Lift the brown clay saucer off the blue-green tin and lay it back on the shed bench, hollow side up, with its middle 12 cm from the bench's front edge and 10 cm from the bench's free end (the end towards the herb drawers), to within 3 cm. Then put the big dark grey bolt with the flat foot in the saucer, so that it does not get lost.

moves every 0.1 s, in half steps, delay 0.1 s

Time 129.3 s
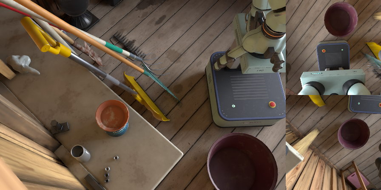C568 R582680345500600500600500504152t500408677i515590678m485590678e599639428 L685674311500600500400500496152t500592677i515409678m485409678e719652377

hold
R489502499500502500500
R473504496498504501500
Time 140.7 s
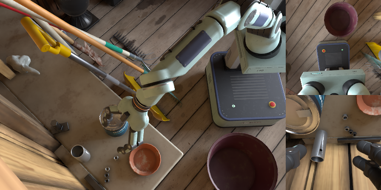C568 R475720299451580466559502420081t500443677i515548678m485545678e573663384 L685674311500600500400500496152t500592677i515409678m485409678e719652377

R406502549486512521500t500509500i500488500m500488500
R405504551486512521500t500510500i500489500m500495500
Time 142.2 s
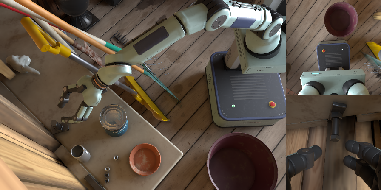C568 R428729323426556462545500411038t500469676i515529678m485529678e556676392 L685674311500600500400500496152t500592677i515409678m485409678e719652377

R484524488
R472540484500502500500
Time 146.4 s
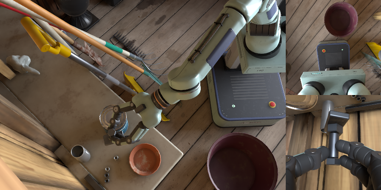C568 R480707297426556463545500411012t500482675i515512675m485521678e587651391 L684674311500600500400500496152t500592677i515409678m485409678e719652377

R590530459
R579550464
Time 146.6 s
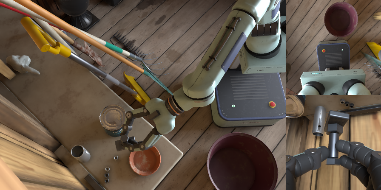C568 R490708292426556463545500411012t500482675i515512675m485521678e590649390 L684674311500600500400500496152t500592677i515409678m485409678e719652377

R559572473
R538582482
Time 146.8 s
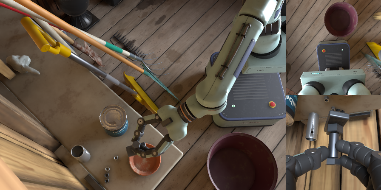C568 R499713288426556463545500411012t500482675i515512675m485521678e593649388 L685674311500600500400500496152t500592677i515409678m485409678e719652377

R518578492
R508564498
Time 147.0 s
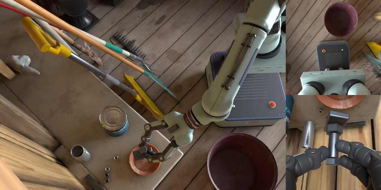C568 R504722286426556463545500411012t500482675i515512675m485521678e595650384 L684674311500600500400500496152t500592677i515409678m485409678e719652377

R503546501
R503528501
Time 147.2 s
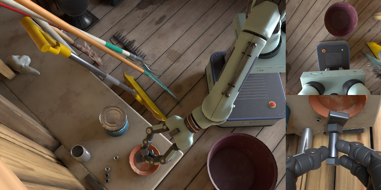C568 R504730286426556463545500411012t500482675i515512675m485521678e595652381 L684674311500600500400500496152t500592677i515409678m485409678e719652377

hold
hold
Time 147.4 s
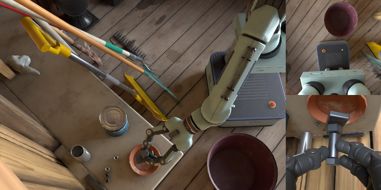C568 R505733286426556463545500411012t500482675i515512675m485521678e595652379 L684674311500600500400500496152t500592677i515409678m485409678e719652377

hold
R500498500
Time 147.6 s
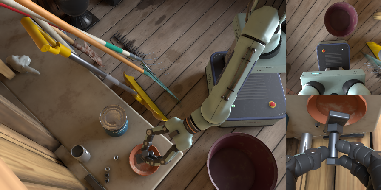C568 R505733286426556463545500411012t500482675i515512675m485521678e595652379 L684674311500600500400500496152t500592677i515409678m485409678e719652377

R500500500
R499510498
R499522498499500498500
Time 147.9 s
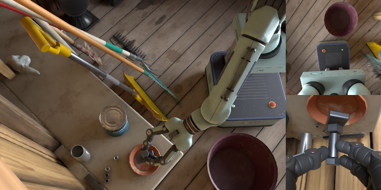C568 R505734286426556463545500411012t500482675i515512675m485521678e595653379 L684674311500600500400500496152t500592677i515409678m485409678e719652377

R499530498t500510497i500494498m500485495
R499532498499500498500
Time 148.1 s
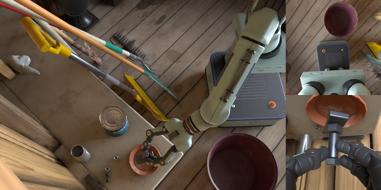C568 R504735285426556463545500411012t500482675i515512675m485521678e595653378 L684674311500600500400500496152t500592677i515409678m485409678e719652377

R500526500
R501518502t500512495i500494497
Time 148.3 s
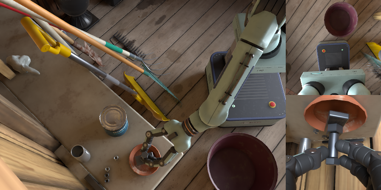C568 R504740285427557463545499411012t500481676i515511675m485521678e595655376 L684674311500600500400500496152t500592677i515409678m485409678e719652377

R501508502
hold
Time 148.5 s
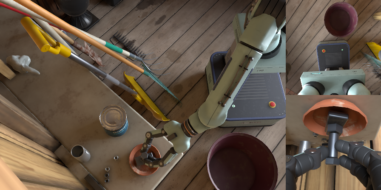C568 R504742285427557463545499411012t500481676i515511675m485520678e595655375 L684674311500600500400500496152t500592677i515409678m485409678e719652377

hold
R502500499t500510497i500496498m500489496
Rt500504499i500498499m500496499
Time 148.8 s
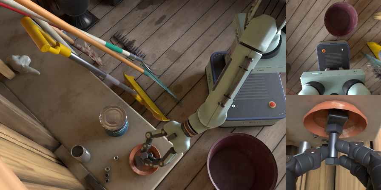C568 R504742285427557463545499411012t500481676i515511675m485520678e595655375 L684674311500600500400500496152t500592677i515409678m485409678e719652377

Rt500499500i500501500m500501500
hold
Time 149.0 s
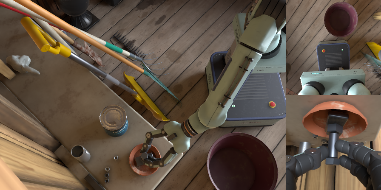C568 R504743285427557463545499411013t500481676i515511675m485521678e595655375 L684674311500600500400500496152t500592677i515409678m485409678e719652377

Ri500502500
Rt500499499m500500499
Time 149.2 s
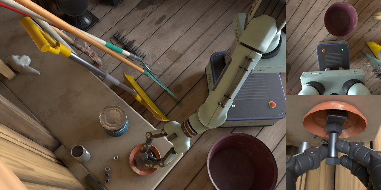C568 R504743285427557463545499411014t500480676i515511675m485522678e595655375 L684674311500600500400500496152t500592677i515409678m485409678e719652377

Rt500497499i500503500m500502499
Rt500493500i500509501m500506500
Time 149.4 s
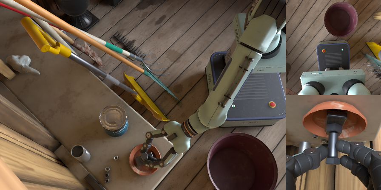C568 R504742285427557463545499411016t500479676i515513675m485523678e595655375 L684674311500600500400500496152t500592677i515409678m485409678e719652377

Rt500488500i500515502m500510500
Rt500488501i500517503m500511501
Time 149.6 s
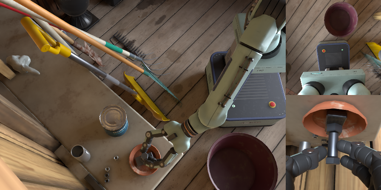C568 R504742285427557463545499411021t500476676i515515675m485525678e595655375 L684674311500600500400500496152t500592677i515409678m485409678e719652377

Rt500492501m500506500
Ri500507501m500502500
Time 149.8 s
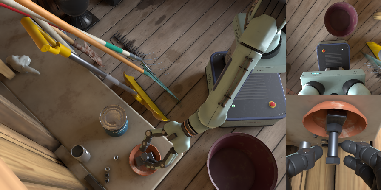C568 R504742285427557463545499411038t500468676i515526677m485532678e595655375 L684674311500600500400500496152t500592677i515409678m485409678e719652377

Rt500499500
R508492504i500502500
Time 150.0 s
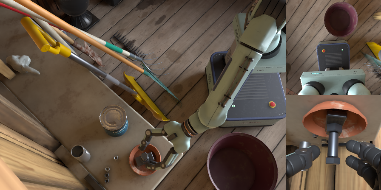C568 R504742285427557463545499411045t500465677i515531678m485534678e595655375 L684674311500600500400500496152t500592677i515409678m485409678e719652377

R518484509
R533470517
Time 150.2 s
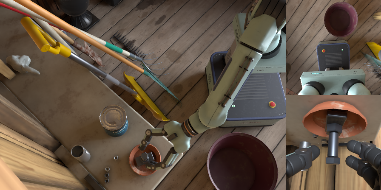C568 R505742285427557463545499411046t500465677i515533678m485534678e595655375 L684674311500600500400500496152t500592677i515409678m485409678e719652377

R543456522
R552444525
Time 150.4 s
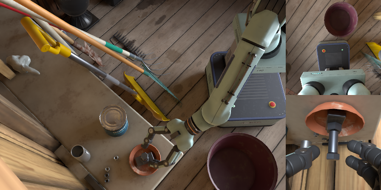C568 R508739287427557463545499411046t500465676i515533678m485534678e596653379 L684674311500600500400500496152t500592677i515409678m485409678e719652377

R555436527
R550438524
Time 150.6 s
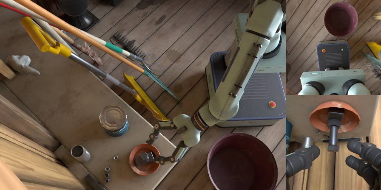C568 R513733290427557463545499411046t500465676i515533678m485534678e598649385 L684674311500600500400500496152t500592677i515409678m485409678e719652377

R540444519
R530458514
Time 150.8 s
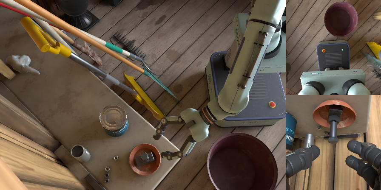C568 R519727293427557463545499411046t500465676i515533678m485534678e598645392 L685674311500600500400500496152t500592677i515409678m485409678e719652377

R519470508
R508486506
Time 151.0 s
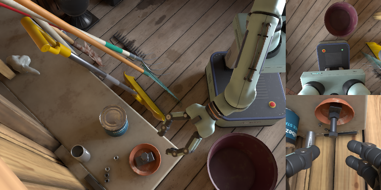C568 R522722294427557463545499411046t500465676i515533678m485534678e598644396 L685674311500600500400500496152t500592677i515409678m485409678e719652377

R503496501
hold
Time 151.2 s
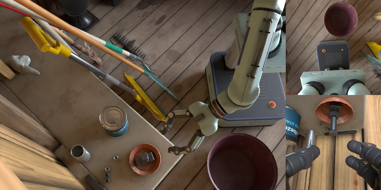C568 R523720295427557463545499411046t500465676i515533678m485534678e598643398 L685674311500600500400500496152t500592677i515409678m485409678e719652377

hold
hold
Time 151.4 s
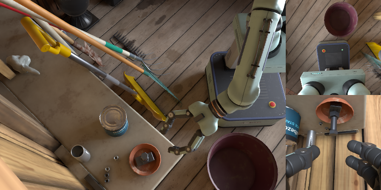C568 R523720295427557463545499411046t500465676i515533678m485534678e598643398 L684674311500600500400500496152t500592677i515409678m485409678e719652377

hold
hold
